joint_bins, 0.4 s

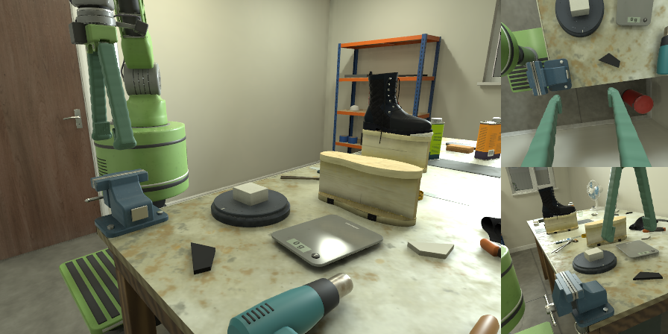R joints 120 31 87 0 63 -120, -232 -523 263, 1 0 -100, 0 -100 0, 125. Torso joints 102. Camera -444 -1216 374, 63 73 -26, 75 -66 -1

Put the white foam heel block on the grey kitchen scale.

103 121 156 135 109 149 206 128
